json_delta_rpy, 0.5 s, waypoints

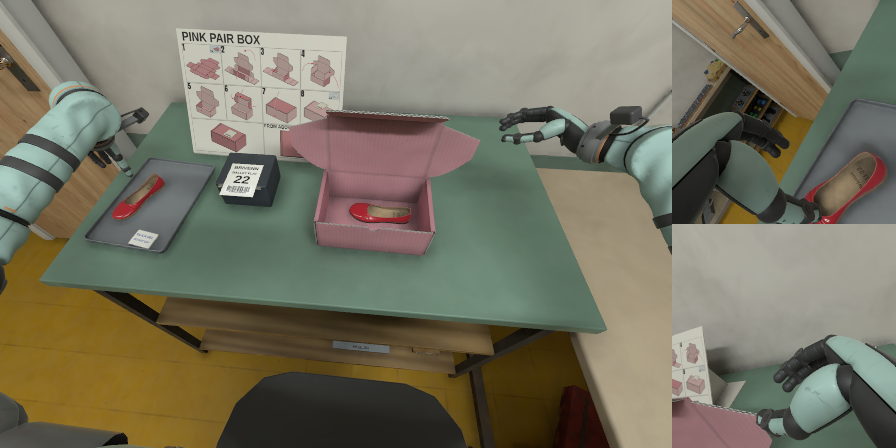R 585 -256 1077, 15 90 -40, 99 -16 0, 30, tips 13 18 104, 18 60 105, 3 61 105. L 540 545 962, 1 3 -100, -36 -93 -3, 60, tips 12 -3 104, 18 -76 105, 4 -75 105. Base. Head 6 50. Camera 111 8 1407, 58 6 -81, 10 -100 -1

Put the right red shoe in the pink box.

{"right": {"position": {"x": -0.1, "y": -0.1, "z": 0.0}, "thumb": {"thumb_x": 0.1, "thumb_y": -0.2, "thumb_z": 0.0}, "index": {"index_x": 0.0, "index_y": -0.3, "index_z": 0.0}, "middle": {"middle_x": 0.1, "middle_y": -0.3, "middle_z": 0.0}}, "left": {"position": {"x": 0.0, "y": 2.1, "z": -94.9}, "thumb": {"thumb_x": 0.2, "thumb_y": -0.3, "thumb_z": 0.8}, "index": {"index_x": 0.0, "index_y": -0.2, "index_z": 0.0}, "middle": {"middle_x": 0.0, "middle_y": -0.2, "middle_z": 0.0}}, "base": {"forward": 0.1, "left": 0.1, "turn_left": 0.0}}
